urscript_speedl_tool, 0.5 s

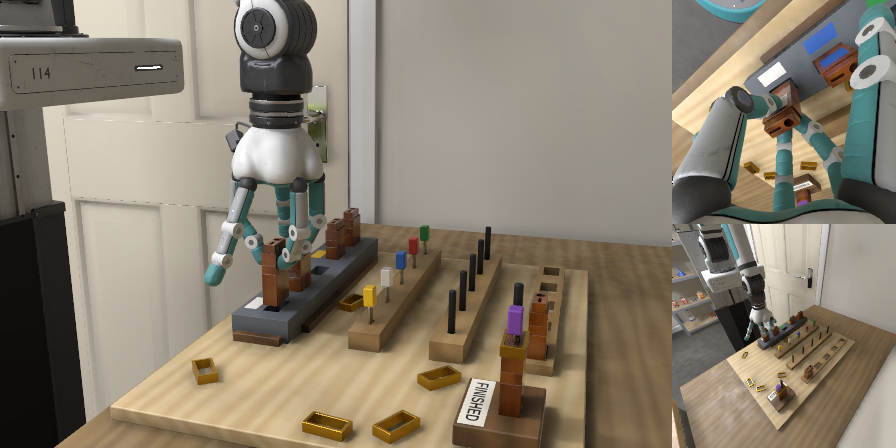R -69 237 781, -2 100 1, 94 3 -33, 14, tips 0 -17 146, 96 -31 142, 8 12 146, -8 12 145, -94 -31 144. Base. Camera 343, 0 25 97, 100 1 0

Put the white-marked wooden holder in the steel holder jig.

speedl(in_tool([0.001, 0.001, 0.016, -0.01, 0.01, 0.01]), a=5)
rq_move(255)
set_thumb([0.000, 0.000, 0.000])
set_index([0.000, 0.000, 0.000])
set_middle([0.003, -0.001, 0.000])
set_ring([-0.002, -0.002, 0.002])
set_little([0.000, 0.000, 0.000])
set_base([0.000, 0.000, 0.000])
